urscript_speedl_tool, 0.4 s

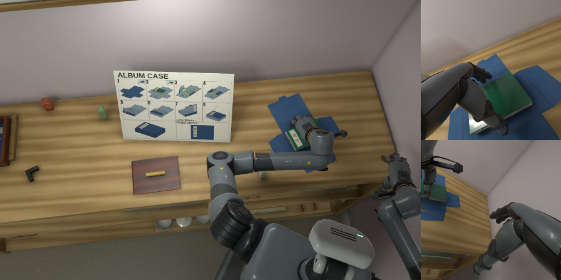R 592 1266 391, 5 98 18, 25 -19 95, 96, tips 17 -13 122, 29 106 123, 6 107 125, -18 107 121. L 378 1395 603, 15 99 7, 41 0 -91, 96, tips 16 13 122, 29 -106 123, 6 -107 125, -18 -106 121. Base. Camera 2209, 0 93 38, 100 0 0

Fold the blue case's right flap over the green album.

speedl(in_tool([0.000, 0.000, 0.000, 0.00, 0.00, 0.00]), a=5) # right
rq_move(0) # right
set_thumb([0.000, 0.000, 0.000]) # right
set_index([0.000, 0.000, 0.000]) # right
set_middle([0.000, 0.000, 0.000]) # right
set_ring([0.000, 0.000, 0.000]) # right
speedl(in_tool([0.009, 0.000, -0.048, 0.00, 0.00, 0.00]), a=5) # left
rq_move(0) # left
set_thumb([0.000, 0.000, 0.000]) # left
set_index([0.000, 0.000, 0.000]) # left
set_middle([0.000, 0.000, 0.000]) # left
set_ring([0.000, 0.000, 0.000]) # left
set_base([0.000, 0.000, 0.000])
